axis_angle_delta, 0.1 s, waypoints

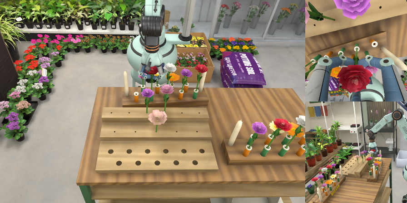R 431 -19 186, -3 3 -100, -67 -74 -1, 10, tips 0 -13 132, 10 7 131, -11 7 131. Base. Camera 1262 -60 820, -73 4 -69, 3 100 3

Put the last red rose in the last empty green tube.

position: 0.0 0.0 0.0; gripper: 0.9; thumb: 0.0 0.1 0.0; index: -0.2 -0.1 -0.1; middle: 0.1 0.0 0.0
base: 0.0 0.0 0.0
